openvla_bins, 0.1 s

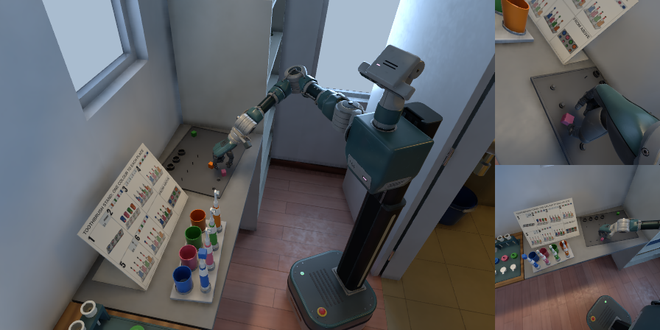R -108 7 1409, -2 75 66, -96 16 -21, 19, tips 15 23 124, 15 71 125, 6 43 74, -10 40 66, -21 39 60. Base. Camera 1002, 2 -75 -66

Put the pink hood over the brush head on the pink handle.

128 130 130 128 128 128 51 128 128 128 128 128 128 128 128 128 128 128 128 128 128 128 128 128 128
